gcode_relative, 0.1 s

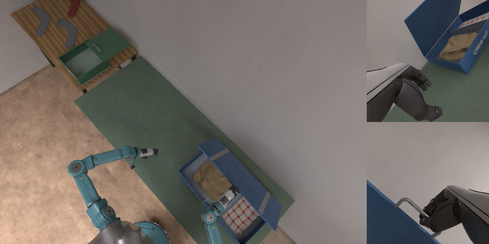R 694 -99 423, 80 0 -60, 60 0 80, 0, tips 15 40 124, 21 47 124, 4 46 122. L 469 404 231, 13 -5 -99, -93 33 -14, 51, tips 15 -14 125, 21 -80 125, 4 -79 125. Base. Camera 285 -39 1827, 29 28 -91, 76 -65 4

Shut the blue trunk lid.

T1 G91 G1 X-8.1 Y-0.1 Z-6.7
T2 G91 G1 X0.0 Y0.0 Z0.0 A0.0 B0.0 C0.0 S50.7
